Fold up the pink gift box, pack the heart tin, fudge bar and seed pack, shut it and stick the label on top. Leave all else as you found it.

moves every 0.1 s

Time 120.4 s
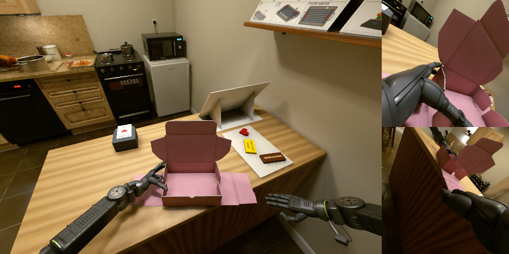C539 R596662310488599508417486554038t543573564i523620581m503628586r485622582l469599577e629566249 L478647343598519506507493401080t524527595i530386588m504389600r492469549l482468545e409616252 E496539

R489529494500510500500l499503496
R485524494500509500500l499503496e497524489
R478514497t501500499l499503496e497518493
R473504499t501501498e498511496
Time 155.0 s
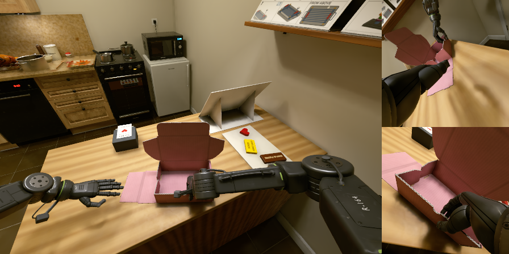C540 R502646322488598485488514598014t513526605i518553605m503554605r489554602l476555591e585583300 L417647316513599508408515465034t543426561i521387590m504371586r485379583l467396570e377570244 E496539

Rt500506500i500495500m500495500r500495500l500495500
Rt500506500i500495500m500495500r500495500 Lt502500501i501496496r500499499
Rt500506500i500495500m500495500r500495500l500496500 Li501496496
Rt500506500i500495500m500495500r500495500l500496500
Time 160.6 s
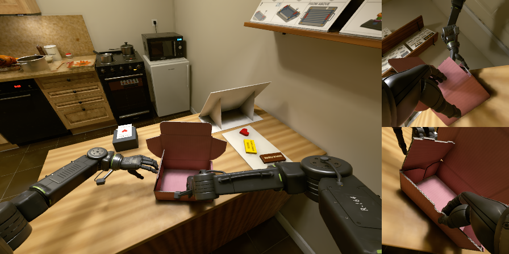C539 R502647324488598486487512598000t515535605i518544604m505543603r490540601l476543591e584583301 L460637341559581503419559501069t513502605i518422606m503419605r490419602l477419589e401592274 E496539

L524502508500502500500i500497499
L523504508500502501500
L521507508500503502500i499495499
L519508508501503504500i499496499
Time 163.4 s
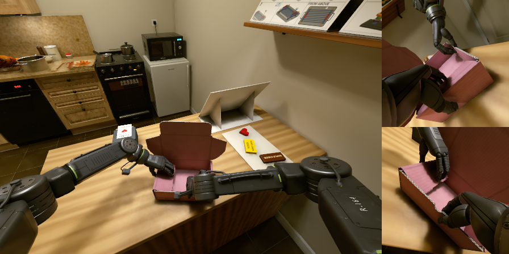C539 R501648324487598486487512598000t515535605i518544604m505543603r490540601l476543591e584584301 L471649347516599502401516506055t513491605i518423606m503423605r490427602l477427592e411586287 E496539

L496508501500499508500l500503500
L497507501500500506500t500497500i499507500m500505500r500501500l500502500
Lt500496499i499507500m500505500r500501500l500503500
L499501501500500501500t500496499i500507500m500505500l500504500
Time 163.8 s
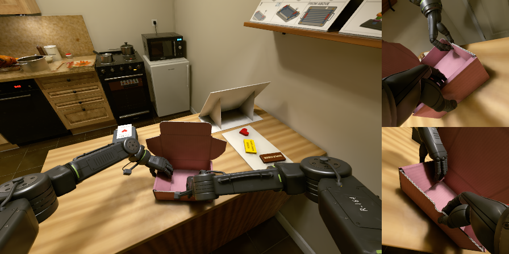C539 R501648324487598486487512598000t515535605i518544604m505543603r490540601l476543591e584584301 L470651347510599502401510505046t513486604i518428605m503428605r490429602l477431592e412585288 E496539

Lt500496500i500507500m500505500l500504500
Lt500497500i500508500m500505500r500501500l500503500
R500500500500500500500 Lt500497500m500505500l500503500
Lt500497499i500507499m500505499l500503500
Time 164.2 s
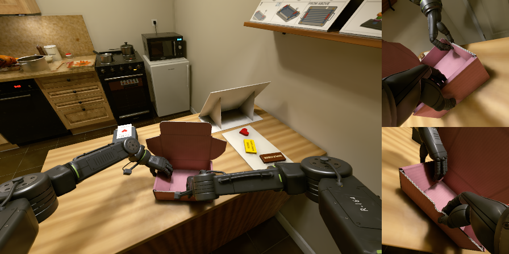C539 R501647323487598487487512598000t515535605i518545604m505544603r490541601l476543591e584583300 L470651347510599502401510505038t513483604i518432606m503432605r490430602l476435592e412585288 E496539

Lt500496499i500507499r500501500l500503500
L500499499i500506499m500504499l500503500
R500502499 Lt499496500m500503500
R500504499 L500500498t499495499i499506500r500501500
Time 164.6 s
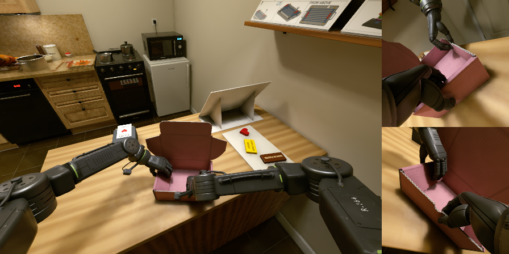C540 R501647323487598487487511598000t515535605i518545604m505544603r490541601l476543591e584584299 L470650346510599502401510505035t513482604i518435605m503434605r490431602l476438592e411584287 E496539

R500511497498501499500 L497503499499500504500t500492499m500503500l500501500
R500518495497501499500 L494506499498500507500t501491499i500507500m500503500r500501500l501502500
R500519495 L494507500498500508500t501490498i500508499m500504500r500502500
L496507500499500506500t501491498i500509498m500506499l500503500
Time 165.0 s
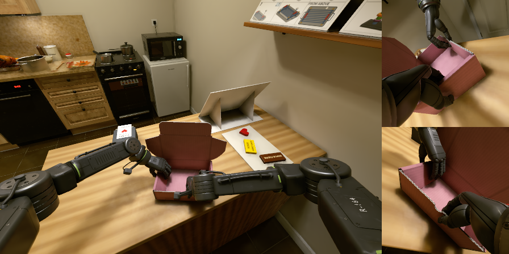C539 R501648324487598486487512598000t515535605i518544604m505544603r490541601l476543591e583584300 L468652347503600501400503505023t513475603i517439605m503438605r490433602l477440592e412584289 E496539

L497505500499500504500t501492498i500510498m500506499r500502500l500503500
Lt501492498m500505499r500502500l500503500
Lt501491498i500509499r500502500
R500517495 Lt501490497i500510498m500505499r500503500
Lt501488497i500511498m500506499l500502500
Lt501487496i500512497m501507499r500503499
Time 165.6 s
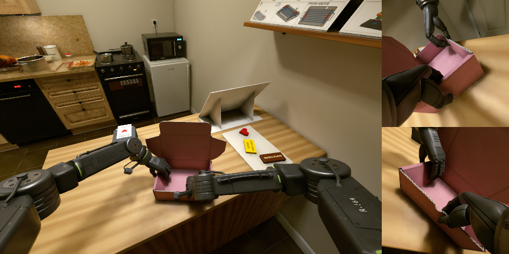C539 R501648324487598486487512598000t515535605i518544604m505544603r490541601l476543591e583584300 L468653347500600500400500505019t513473603i518441605m503440605r490437602l477444592e413584290 E496539

Lt502486495i500513497r500503499
Lt502485494i500513497m500507498
Lt502484494i500514497m500508498r500502500l500502500
Lt502483493i499514496r500502500
Lt502482493i499515496r500502500
Lt502481492m500508497r500502500
Lt502480491i500516495r500502500l500501500
Lt503479491m500509497r500502500
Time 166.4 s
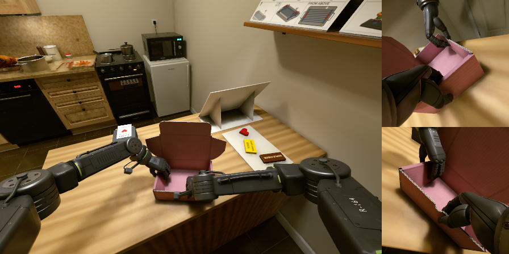C539 R501648324487598486487512598000t516535605i518544604m505544603r490541601l476543591e583585300 L468652347501600500400500505019t513473603i517441605m503441605r490441601l477445592e413583289 E496539

Lt503478491i500517495r500503500
Lt503477490m501509497
Lt503476489i500518494
Lt504473488i499520494m501511497r500503499l501503499
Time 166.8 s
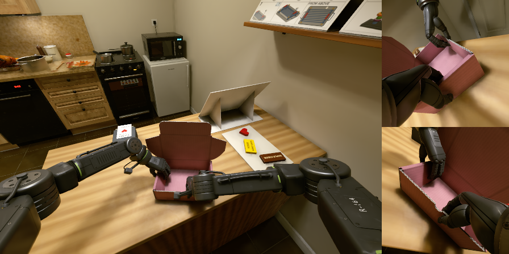C539 R501648324487598486487512598000t516535605i518544604m505544603r490541601l476543591e583585300 L468652347501600500400501505018t513472603i518442605m503441605r490442602l477445592e413583289 E496539

Lt504472487i499521493m500512496r500504499
L498501500
Lt504471485l500502500
L499500500t504469484i500521493m501511497r500503500
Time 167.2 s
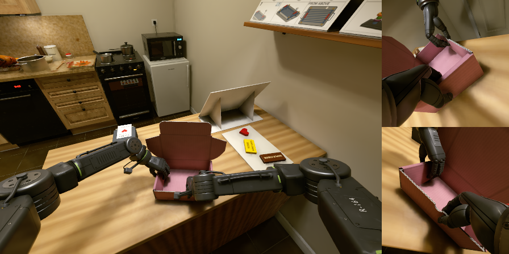C539 R501648324487598486487512598000t515535605i518544604m505544603r490541601l476543591e583585300 L468653347500600500400500505012t513470603i517446604m503445604r490445601l477447591e413583289 E496539

hold
Lt505470483i500518492m501509497r500503500l500502500
Lt505471483i499517493m500508497r500503499
Lr500503499l500502500
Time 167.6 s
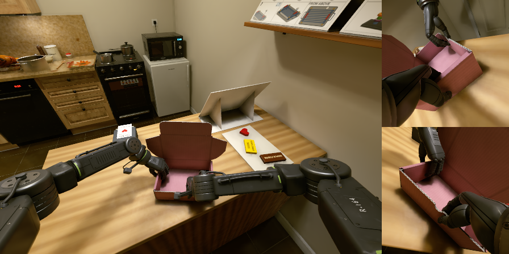C539 R501648324487598486487512598000t515535605i518544604m505544603r490540601l476543591e584585300 L467652347500600500400500505004t513467602i518451604m504450603r490448601l477449592e413583289 E496539

Lr500503500l500502500
Lr500502500
hold
hold
Rt502528486i498487495m500495498r500498499 Lr500502500l500502499
